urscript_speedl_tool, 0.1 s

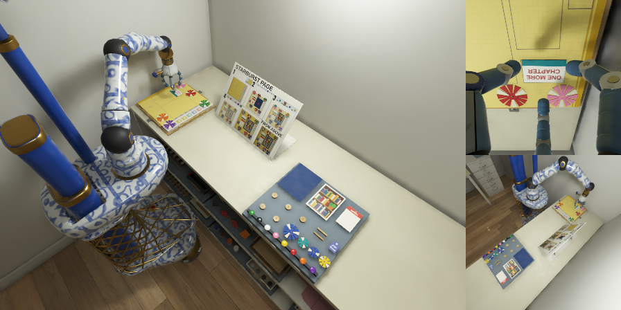R -339 915 1212, 0 100 -1, -21 1 98, 64, tips 0 -40 147, 34 20 147, -35 20 146. Base. Camera 983, 0 79 62, 100 0 0

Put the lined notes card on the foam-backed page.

speedl(in_tool([0.000, 0.000, 0.000, 0.00, 0.00, 0.00]), a=5)
rq_move(139)
set_thumb([0.000, 0.000, 0.000])
set_index([0.000, 0.000, 0.000])
set_middle([0.000, 0.000, 0.000])
set_base([0.000, -0.082, 0.00])
